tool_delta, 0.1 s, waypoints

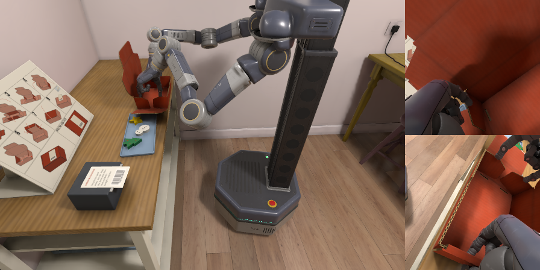R -235 521 1085, 1 97 25, -10 25 -96, 2, tips 15 33 124, 17 54 122, 7 47 62, -10 44 56, -22 42 51. L -243 473 881, 1 100 0, 100 -1 3, 49, tips 14 -3 124, 15 -90 125, 7 -44 74, -10 -40 66, -22 -39 60. Base. Camera 1310, -1 63 78, 100 2 0

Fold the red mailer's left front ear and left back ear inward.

R500499510497501500498t502518495i500498500m500498502r500499501l500500500 L501500506501500500501t501500501i499500500m500500500r500500499l501501500 B500500500
